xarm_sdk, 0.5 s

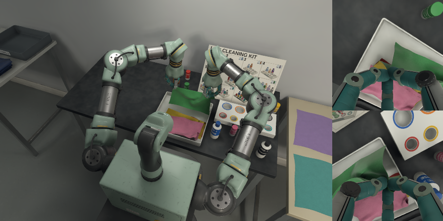R 576 -92 174, 7 -7 -100, -87 -50 -2, 1, tips 0 -8 145, 5 5 144, -9 6 144. L 577 111 175, 7 7 -100, 86 -50 3, 0, tips 0 8 144, 2 -3 143, -9 -6 144. Base. Camera -223 -133 946, 61 22 -76, 34 -94 0
right.set_servo_cartesian([576.0, -92.0, 173.7, -178.7, -5.5, -60.1])
right.set_gripper_position(9)
right.move_thumb(0.0, -7.8, 145.0)
right.move_index(5.1, 4.9, 144.0)
right.move_middle(-9.5, 6.1, 143.5)
left.set_servo_cartesian([576.8, 110.7, 174.7, 178.4, -5.5, 59.9])
left.set_gripper_position(0)
left.move_thumb(0.0, 7.7, 144.3)
left.move_index(2.0, -3.1, 142.7)
left.move_middle(-8.9, -5.5, 143.6)
base.move(0.0, 0.0, 0.0)

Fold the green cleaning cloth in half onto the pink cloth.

right.set_servo_cartesian([590.2, -82.4, 159.2, -168.6, -10.9, -61.5])
right.set_gripper_position(0)
right.move_thumb(0.0, 3.7, 138.8)
right.move_index(-8.8, -5.1, 134.0)
right.move_middle(3.3, -1.8, 135.5)
left.set_servo_cartesian([593.8, 119.7, 160.2, 168.4, -10.9, 59.7])
left.set_gripper_position(1)
left.move_thumb(0.0, -3.0, 138.2)
left.move_index(-8.6, 4.6, 134.4)
left.move_middle(3.7, 2.0, 135.4)
